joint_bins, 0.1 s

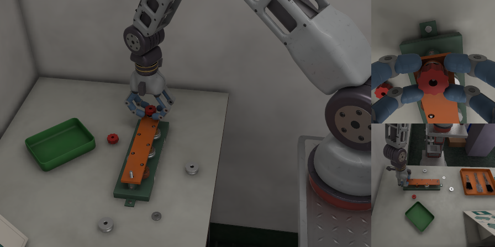R joints 31 50 102 0 29 158, 714 -286 67, -1 0 -100, -99 14 1, 21, tips 19 -18 131, 18 19 130, -18 18 130, -18 -18 130. Torso joints 506. Base. Camera 441 735 972, 13 -73 -67, -99 -16 -2

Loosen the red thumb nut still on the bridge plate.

128 128 128 128 128 128 43 128 128 128 128 128 128 128 128 128 128 128 128 128 128 128 128
